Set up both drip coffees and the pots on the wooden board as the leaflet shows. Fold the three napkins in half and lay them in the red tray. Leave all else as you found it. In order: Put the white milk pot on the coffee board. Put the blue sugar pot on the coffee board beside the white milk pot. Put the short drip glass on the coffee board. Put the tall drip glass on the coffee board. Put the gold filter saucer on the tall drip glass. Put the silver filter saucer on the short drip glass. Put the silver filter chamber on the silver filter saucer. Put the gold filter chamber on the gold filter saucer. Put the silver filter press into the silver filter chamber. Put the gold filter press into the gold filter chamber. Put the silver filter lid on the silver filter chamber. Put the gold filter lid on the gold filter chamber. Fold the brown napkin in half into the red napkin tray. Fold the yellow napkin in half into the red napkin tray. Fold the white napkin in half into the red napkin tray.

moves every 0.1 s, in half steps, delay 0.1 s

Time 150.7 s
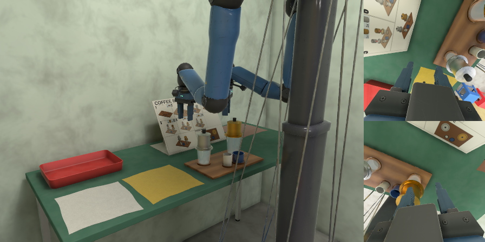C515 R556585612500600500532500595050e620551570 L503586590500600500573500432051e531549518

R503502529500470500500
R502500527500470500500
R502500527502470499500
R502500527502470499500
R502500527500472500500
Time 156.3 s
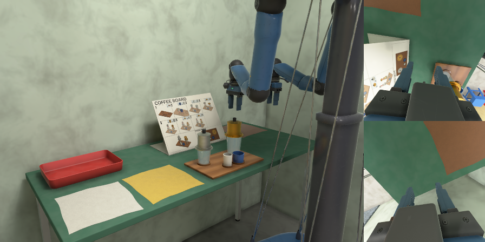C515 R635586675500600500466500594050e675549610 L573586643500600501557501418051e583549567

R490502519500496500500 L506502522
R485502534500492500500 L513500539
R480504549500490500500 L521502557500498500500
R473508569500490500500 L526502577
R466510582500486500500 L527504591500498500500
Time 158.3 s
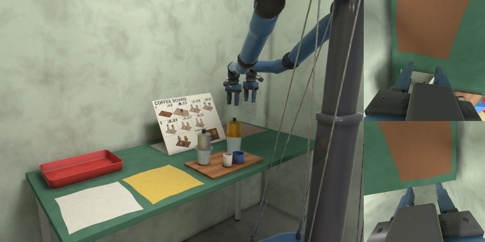C515 R612592725500600500440500580050e651521656 L580592700500600499560499420051e583516622

R500506500e498506501 L500506500e501510497
R500518500e498518501 L499518498e501522497
R500530500e500530500 L499530498e499534498
R500540500e498538501 L500540500e500540500
R500548500e498540501 L500550500e501540502
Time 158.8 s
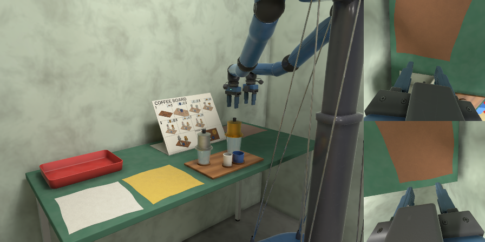C515 R612597725500600500440500580050e651524656 L580597700500600499560500420051e583520622

R500552500e498540501 L501552502e499538503
R500546500e498542501 L501544502e500540500
R500542500e500542500 L500542500e499544498
R499540498e499542498 L499542498e499544498
R499540498e499542498 L499542498e499544498
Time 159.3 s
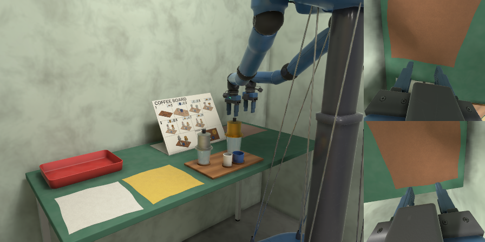C515 R612610725500600500440500580050e650536656 L580610700500600499560499420051e583531622

R500540500e499542498 L500540500e501544497
R502542499e500542500 L500542500e500544500
R502540499e500542500 L500540500e499542498
R500540500e500540500 L500538500e500542500
R500540500e500540500 L502540499e500542500
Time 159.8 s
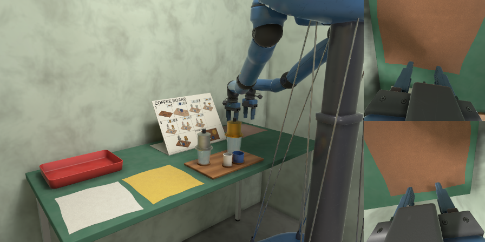C515 R612621725500600500440500580050e650548656 L580621700500600499560499420051e583543622

R500540500e500542500 L502540499e500542500
R500536500e499542498 L500536500e501544497
R500528500e501544497 L500528500e500548496
R499518498e501530497 L500518500e500534496
R501506497 Le499510498
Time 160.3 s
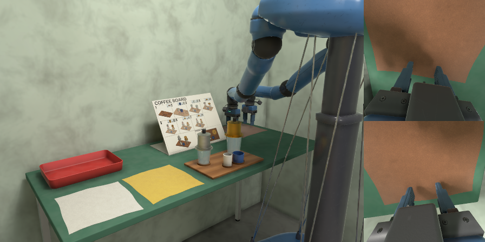C515 R612631725500600500440500580050e651559656 L580631700500600499560499420051e583555622

hold
hold
hold
hold
R500502500 L500502500
R500506500 L500506500
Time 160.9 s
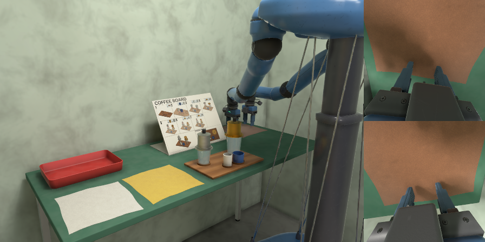C515 R612632725500600500440500580050e651561656 L580632700500600499560500420051e583556622

R500510500 L501510497
R502512499 L501512497
R501512497 L501512497502500499500
R501512497502498499500 L502510499
R499508498 L502508499
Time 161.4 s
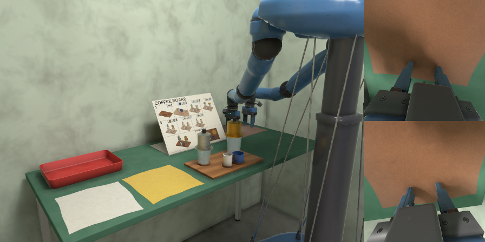C515 R613634725500600500440500580050e651560656 L580634700500600500560500420051e583556622

R500504500500500500500 L500506500
L500502500
hold
hold
hold
R499502498
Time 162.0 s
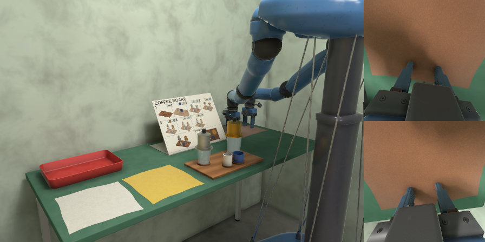C515 R613635725500600500439500580050e650560656 L580636700501600500560500420051e583556622

R500506500 L500504500
R500506500
R502508499 L500502500
L500504500
R502510499
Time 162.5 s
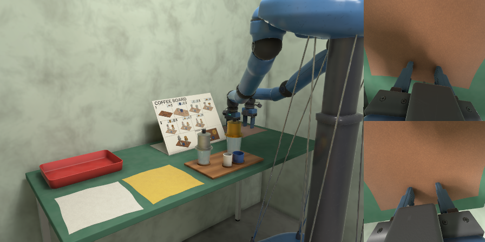C515 R612636725500600500439500580051e650560656 L580636699500600500560500420051e583556623

L500506500
R502508499
hold
hold
R500508500500500500492 L500506500500500500492
R500510500
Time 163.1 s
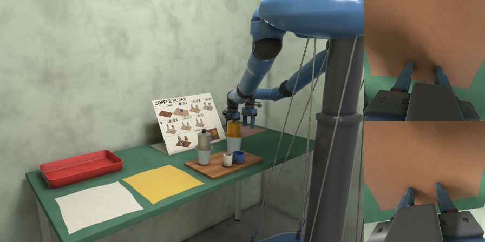C515 R612636725500600500439500580051e650560656 L580636699500600500560500420051e583555623

hold
L500506500500500500492
R500508500500500500492
L498508501500500500492
R500508500500500500492
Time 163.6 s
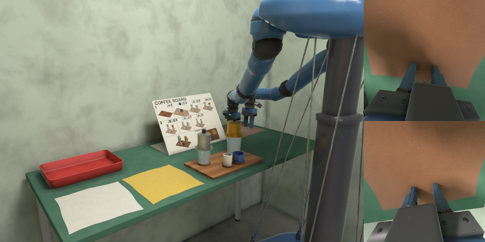C515 R612636724500600500439500580038e650560657 L580636699500600500560500420037e583556623

L498506501500500500492
R500510500500500500492
L500506500500500500492
R500508500499500498492
L499506498498500501494
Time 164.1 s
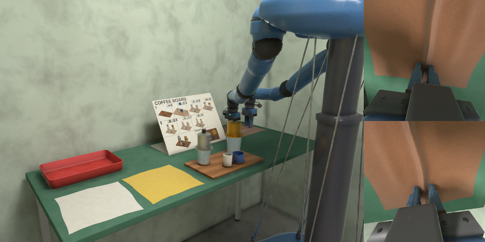C515 R612636724500600500439500580023e650560656 L580636700500600501560501420016e583556623

R502508499500500500494
L501508497499500498497
R503508498500500500496
R502510499 L499506498500500500497
R502510499499500498497
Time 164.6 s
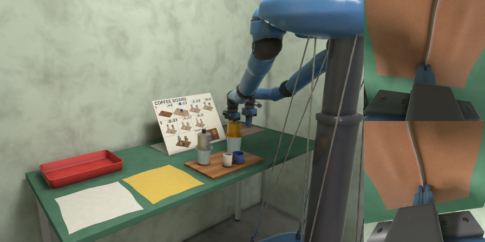C515 R612636725500600500439500580003e650560656 L580636700500600501561500420004e583556623

hold
R502508499
L499508498
hold
L499506498
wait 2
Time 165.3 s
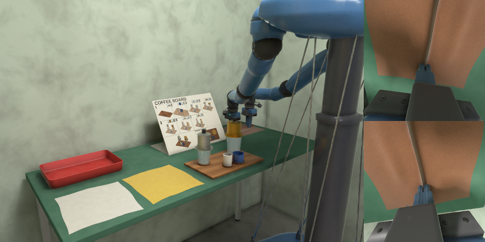C515 R612636725500600500439500580002e650560656 L580636700500600501561501420002e583556622

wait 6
L499508498
hold
L499506498
hold
R502510499
hold
hold
R502506499 L500504500
R502498499e500488500 L500494500e500482504
R502484499e500472500 L499480498e500468504
R500466500e501458502 L500464500e499456503
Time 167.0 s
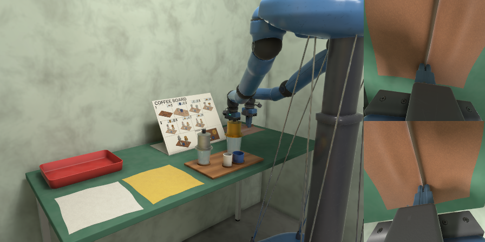C515 R612636725500600500439500580002e650559656 L580636699500600501561500420002e583555622

R500452500e500458500 L501452497e500458500
R501442497e502462496 L501442497e500464496
R501446497e502462496 L501448497e500462496
R502456499e500458500 L499456498e500456500
R501460502e499456503 L500460500e499454503
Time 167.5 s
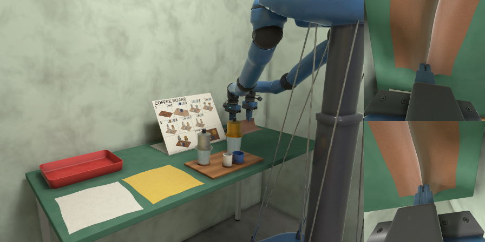C515 R613623724501600500439500580002e650548656 L580623699500600501561500420002e583544622

R499460503e501458502 L500460500e499456503
R500458500e500460500 L499458498e501458502
R501456497e502460499 L499454498e500458500
R501456497e500458500 L499456498e501456502
R500458500e501456502 L501460497e501454502
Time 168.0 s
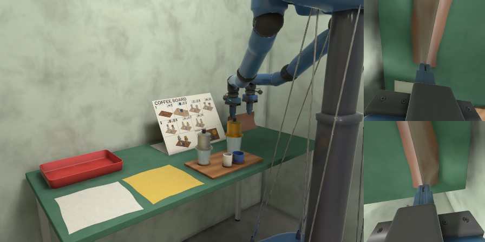C515 R613612725501600500439500580002e650536656 L580611700500600501561500420002e583533622

R500458500e501456502 L500458500e501456502
R500456500e500458500 L500456500e501456502
R500458500e501456502 L500458500e499454503
R500466500e499454503 L501466497e501450506
R500478500e499464503 L501478497e501460506
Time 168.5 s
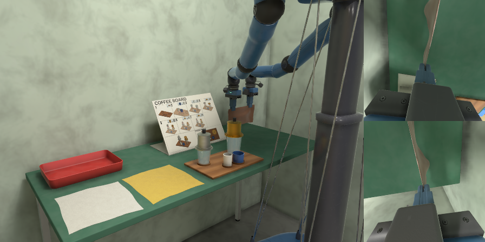C515 R612601724501600500439500580002e650524656 L580601700500600501561500420002e583520622

hold
L500498500
hold
hold
hold
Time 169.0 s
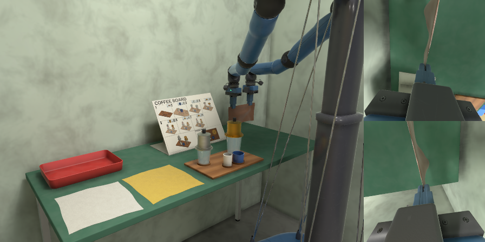C515 R612597725501600500439500580002e650519657 L580597699500600501561500420002e583516622

hold
hold
hold
hold
hold
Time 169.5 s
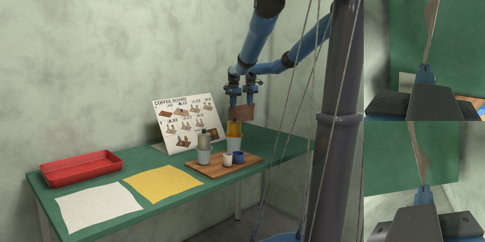C515 R612597725501600500439500580002e650519657 L580597699500600501561500420002e583516622

hold
hold
hold
hold
hold
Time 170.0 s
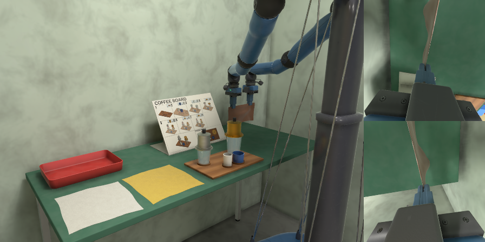C515 R612597725501600500439500580002e650519657 L580597699500600501561500420002e583516622

hold
hold
R503498494501500502500 L501498495
R505496488 L503498489501502502500
R508496477504502502500 L506496478502502503500
R511492466506502503500 L511494466505502504500
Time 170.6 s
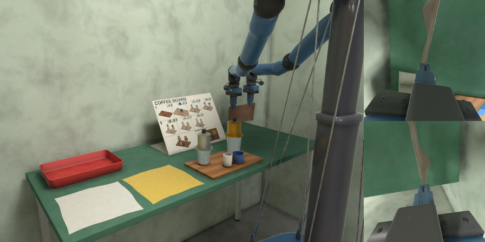C515 R613597723500600501440499580002e651522655 L581597698499600501560501420002e583518620

R517490453506502503500 L513490455507502505500
R520488442507504505500 L516488447507504505500
R520488435508504507500 L516488440507504505500
R518488432508504507500 L514488436510504506500
R513488430510504506500 L509490435511504507500
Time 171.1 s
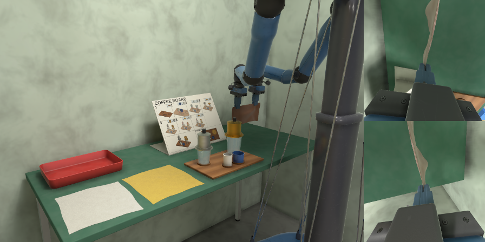C515 R618594709495599509442490581002e660538637 L585594685495600509557510419002e586535602

R508490431510504506500 L504492435508504507500
R503490429510504506500 L499492434508504507500
R497492430508504507500 L492492433511504507500
R491494432508504507500 L485492435511504507500
R484494433510504506500 L480492438508504507500
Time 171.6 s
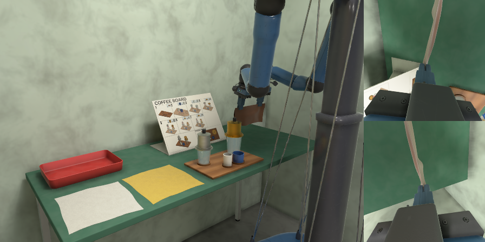C515 R619591689489598518447479582002e670548616 L585591667489598519553522418002e587546579

R480494438510504506500 L478496441508504507500
R479496443508504507500 L474498448508504507500
R479498452507504505500 L475498457507502505500
R480500461506502503500 L476498463505502504500
R483500471505502504500 L482498469505502504500
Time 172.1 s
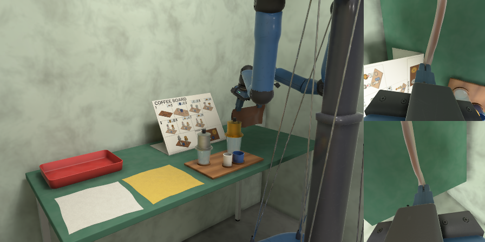C515 R614590673485595527451469581002e677550603 L578590652485595527549531419002e586550559

R487500477504502502500 L487498477
R491500484503500501500 L489500485502500503500
R495500491 L493500492
R498500497501500502500 L498500497
L499500498500500500500
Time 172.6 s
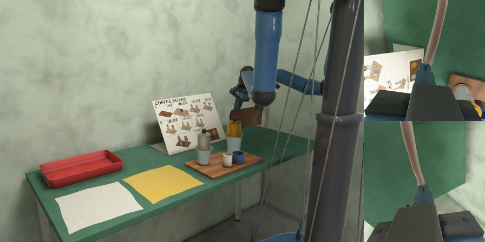C515 R611590669484594530452466581002e679551600 L576590648483594530548534419002e586551552

hold
hold
hold
hold
B500501500
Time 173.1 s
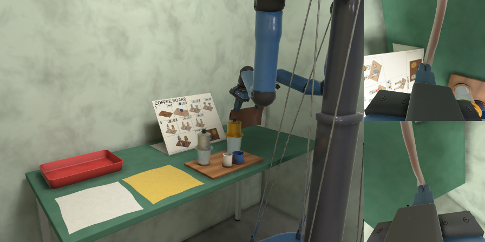C515 R611590668483594530452466581002e680551599 L576590647483594530548534419002e586551552

B500504501
B500508503
B499514505
B499519507
B499524508
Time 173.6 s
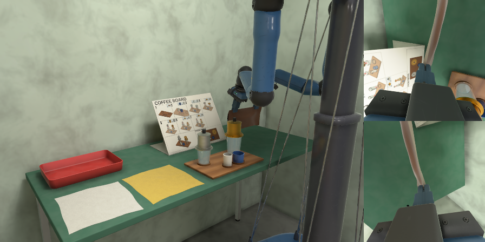C515 R606590666482594529451466580002e676551598 L571590645483594529548534419002e583551550

B499528509
B499533511
B499537513
B498540514
B498543515
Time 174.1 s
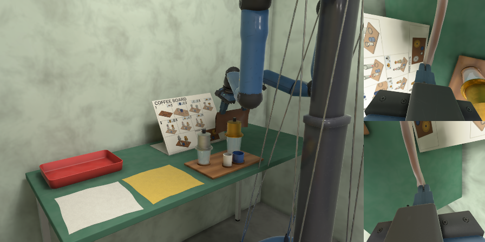C515 R586590656481594529448466578002e660551592 L552590634482594529552534422002e568551540

B498547516
B498551517
B497553518
B497555519
B497556520
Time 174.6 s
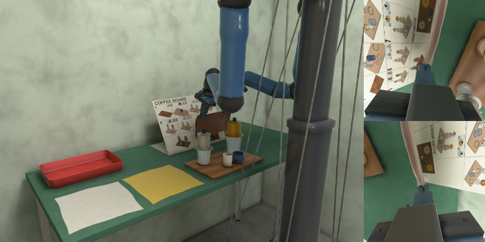C515 R555590639480594527443466575002e635551580 L523590614480594528557534425002e546551522

B497558520
B497559521
B497560521
B497560521
B497560520
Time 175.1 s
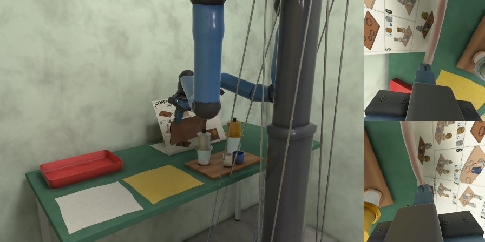C515 R520590616477594526437466570002e605551564 L490590589478594526563534430002e521551499

B498559520
B498557520
B497556520
B497554519
B497552518
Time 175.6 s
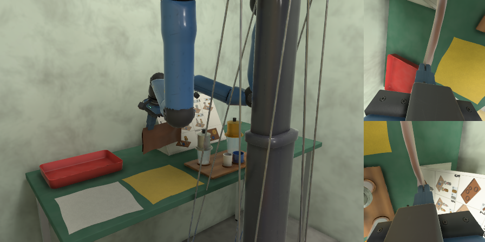C515 R488590591476594524432466565002e576551545 L460590561476594524568534435002e498551474

L502498499 B498549517
B498546516
B498543514
B498539513
B499535512
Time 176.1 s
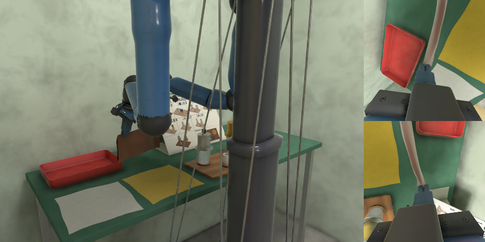C515 R464590569474594523428466561002e553551528 L437590538475594523572534439002e480551452

B499531511
B499527509
B499522508
B500517506
B500512504
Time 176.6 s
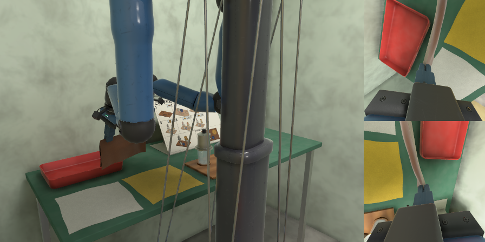C515 R450590555473594522426466558002e540551517 L424590523474594522574534442002e469551438

B500507502
hold
hold
hold
hold
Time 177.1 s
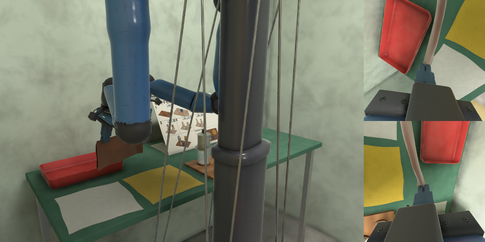C515 R448590554473594521426466558002e537551514 L423590521473594522574534442002e467551435

hold
hold
R496500500 L496500500
R493500504 L491500505
R486498508500502500500 L483498510500502500500
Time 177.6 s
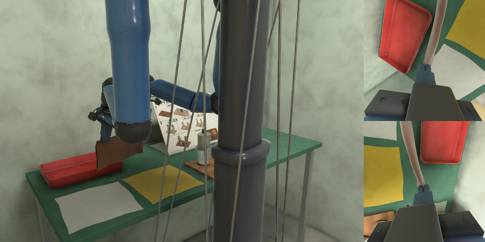C515 R447590553473594521426466558002e537551515 L422590521473594522574534442002e467551436

R478498510500504500500 L473498513500504500500
R469498514500504500500 L463498517500504500500
R459498517500506500500 L455500522500506500500
R452498521500508500500 L444498528500506500500
R448498523500508500500 L439498531500506500500
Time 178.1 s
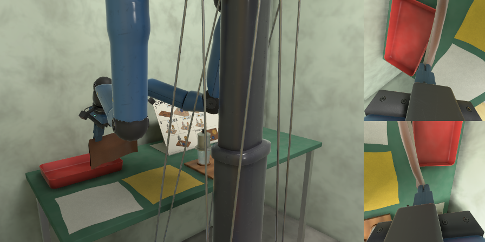C515 R440590557474594522428466560002e529550517 L414590525475594522572534439002e464550442

R445498525500506500500 L437498531500508500500
R445498525500508500500 L436498530501508502500
R445496525502508499500 L436496532501508502500
R444496523502508499500 L436496532500508500500
R444498523500508500500 L435498531500508500500
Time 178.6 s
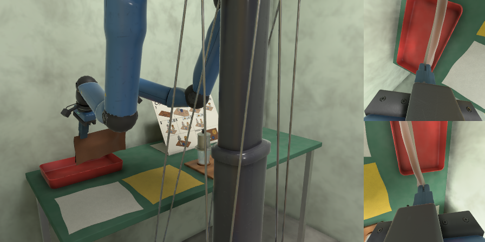C515 R425589563476594524432466566002e514546523 L397589534476594524567534434002e455548454

R442498524501508502500 L435498531501508502500
R442496524501508502500 L436498532500508500500
R444496523500508500500 L437496531500508500500
R448496523500508500500 L439496531500508500500
R450496522500506500500 L443498529501506502500
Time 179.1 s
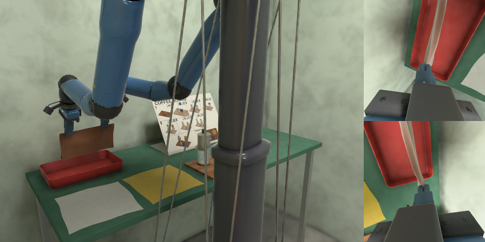C515 R408589570479594526438466571002e497538528 L377589543479594526562534429002e442541466

R454498520500506500500 L448496526501506502500
R459498517501506502500 L453496523500506500500
R466496513501504502500 L461496520500504500500
R472496512500504500500 L468498516501504502500
R478496510500504500500 L475498512501504502500
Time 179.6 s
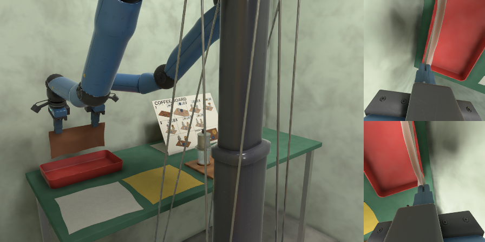C515 R396589575480594528442466574002e484528533 L364589550480594527558534426002e431533475

R483498507 L480498509
R489498504500502500500 L487498505500502500500
R493498504 L493498504
L497498502
R500500500
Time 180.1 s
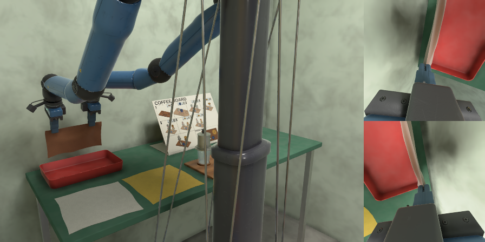C515 R392588577481594528443466575002e479522534 L360589552481594528556534425002e426529478

hold
hold
hold
hold
hold
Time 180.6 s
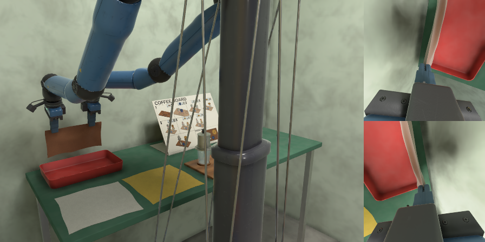C515 R392588577481594528443466575002e479522535 L360588552480594528556534425002e426528478

R502504499 L500504500
R502516499e502518499 L500516500e500516500
R500532500e502536499 L502532499e500534500
R500546500e500544500 L502548499e500544500
R498552501e498540501 L498552501e498542501
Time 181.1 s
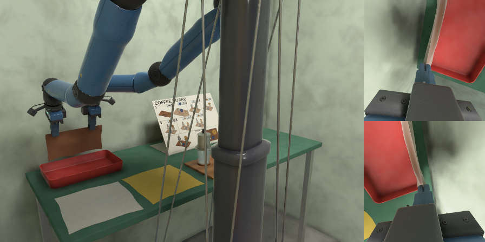C515 R393594576481594528443466575002e479526534 L360594552481594528556534425002e426532478

R498548501e498542501 L500548500e498542501
R500542500e500544500 L500542500e500542500
R502534499e502546499 L502534499e500542500
R502520499e503538498 L502518499e499536498
hold
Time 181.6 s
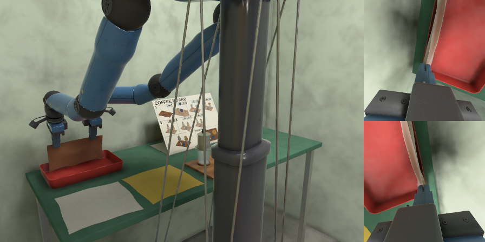C515 R392606577481594528443466575002e478537535 L360606552481594528556534425002e426544478

hold
L500500500
hold
hold
hold
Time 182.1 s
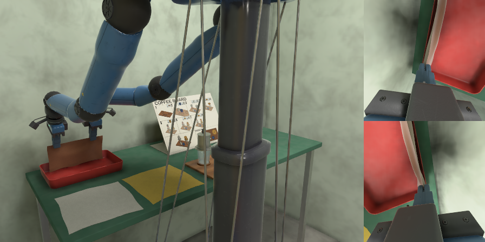C515 R392606577481594528443466575002e479539535 L360606552480594528556534425002e426546478

R502502499 L502502499
R503506498 L503506498
R507512496 L506512494
R511516491 L510516490
R514516485 L514516485
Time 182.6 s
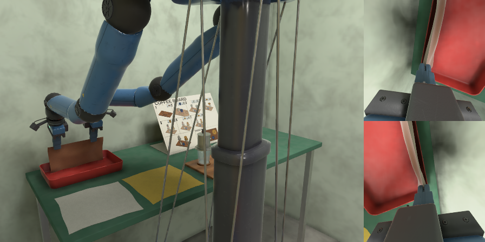C515 R393608576481594528443466575002e479540534 L361608551481594528556534425002e427546477

R516514479 L516514479
R517514477 L515514478
R516514479 L515514478
R516516479 L516514479
R516516479 L514516480
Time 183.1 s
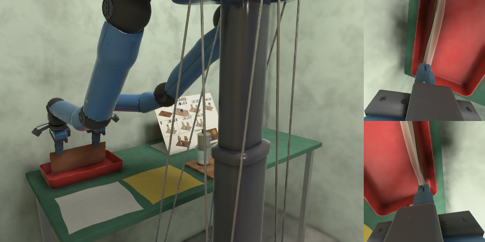C515 R397612571480594528443466575002e484545531 L365612546480594528556534425002e431551472

R515518482 L514520480
R515520482 L513520483
R513520483 L515520482
R513520483 L512520481
R513520483 L512522481
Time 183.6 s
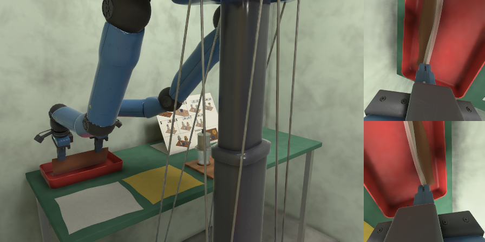C515 R401617566481594528443466575002e488550528 L369617541480594528556534425002e435556468

R513522483 L513520483
R513522483 L513520483
R512520484 L512520484
R513520483 L513522483
R513522483 L513522483
